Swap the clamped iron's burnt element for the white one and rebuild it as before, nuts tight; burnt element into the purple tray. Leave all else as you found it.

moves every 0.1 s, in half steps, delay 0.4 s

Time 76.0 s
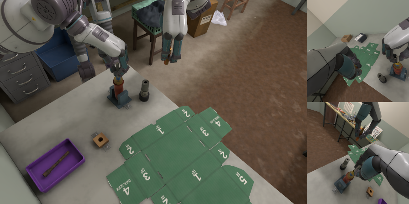C556 R482627366513599499593488465002t521547653i530572655m506565653e358638397 L522608370501600495489505599003t521455653i530434654m505430654e564624479

R504454489503500499500t500491500i500508499m500512501
R506446475506500500500t500489500i500510499m500514501 L498500499
R511456451513500498500t500489500i500510500m500513501 L487498500
R517474426520500496500t500488500i500511500m500512501 L471498497
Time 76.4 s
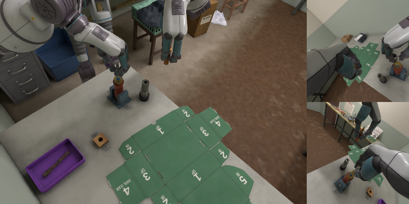C556 R482624366513599500593488466008t521543653i530575655m506569653e359637396 L522608370501600495489505599003t521455653i530434654m505430654e564624479

R521490402525500495500t500489500i500510500m500511501 L449496496
R524494386529500495500i500506500e551480464 L428494496
R526496380532500493500e558478462 L409492496
R527496381530500493500e563474461 L399490495t499490497i499504499m501507497
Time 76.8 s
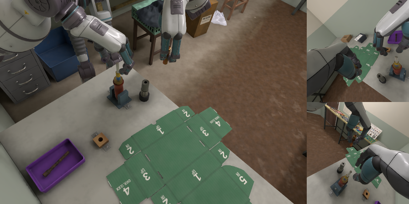C556 R485616358515599508593489465036t521530653i530587655m506586654e365633388 L519608370501600495489506599003t521455653i530434654m505430654e563625477

R525498388527500494500 L396490496
R523498400525502493500 L400490498
R517500426518502495500 L416496499
R511500451511502497500 L435502498
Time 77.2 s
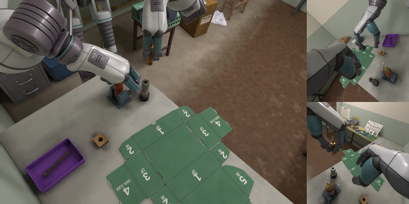C556 R490614335518594529593493464050t521523653i530593655m506593655e376628380 L502607370501600495489506599003t521455653i530434654m505430654e556626467

R505498477 L460512500
L481520500
R502500501 L494516500
hold
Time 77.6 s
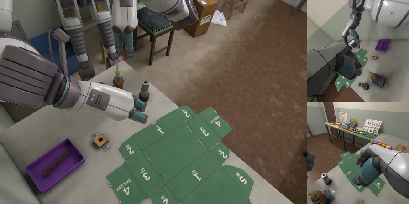C556 R493614320521588542593495463050t521523653i530593655m506593655e385623374 L486606369501600495489506599003t521455653i529434654m505430654e548627459

hold
hold
hold
L500502500
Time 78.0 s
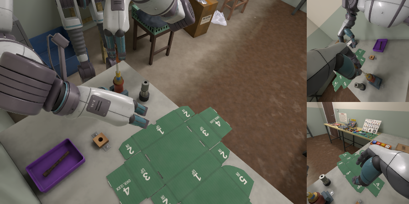C556 R494613319522588543593495462050t521523653i530593655m506593655e386622373 L482609369501600495489505599003t521455653i529434654m505430654e545629458

L496504501
L496508501
L496508499
L498510499
L500508500
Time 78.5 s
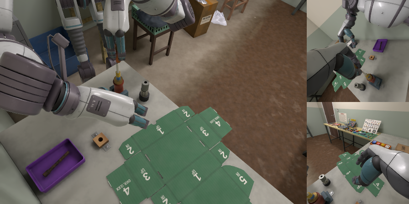C556 R494613319522588542593495462050t521523653i530593655m506593655e386622373 L482609369501600495489505599003t521455653i529434654m505430654e544629458

L500508500
L500506500
L500508500
L500508500
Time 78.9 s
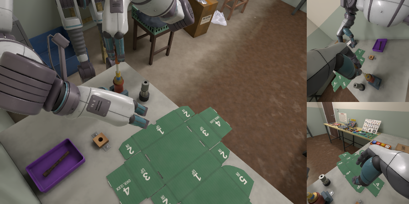C556 R494614318522588542593495462050t521523653i530593655m506593655e386622373 L481610369501600495489505599003t521455653i529434654m505430654e544630458

hold
hold
hold
L502512501
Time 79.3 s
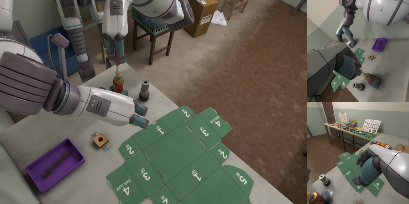C556 R494613319522588542593495462050t521523653i530593655m506593655e386622373 L482612369501600495489505599003t521455653i529434654m505430654e544631459

L502526501
L504538501
L502536501
L501530503
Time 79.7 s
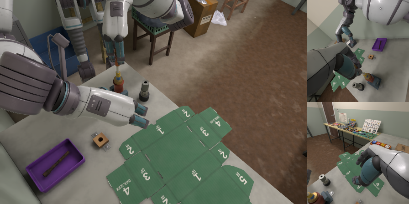C556 R494613319522588542593495462050t521523653i530593655m506593655e386622373 L482613369501600495489506599003t521455653i529434654m505430654e544631460

L499522502
hold
hold
L500500500
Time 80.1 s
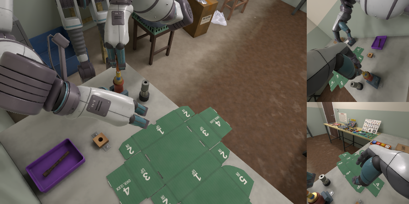C556 R494614319522588542593495462050t521523653i530593655m506593655e386622373 L482620369501600495489505599003t521455653i529434654m505430654e545633464

hold
hold
hold
Lt499495498i500501499m501504498
